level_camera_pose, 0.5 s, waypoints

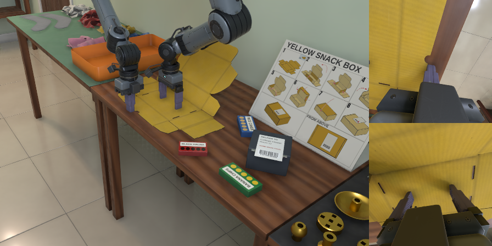R -30 651 1237, 2 100 2, 59 0 -80, 94. L -178 654 1172, 0 100 0, -75 0 -66, 0. Base. Camera 666, 2 52 85, 100 -4 0
R492663559502600502559500420094 L455663543500600500425500434000 B500500500

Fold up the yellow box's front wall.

R492665559503600502559500420094 L456663544512598487425500434000
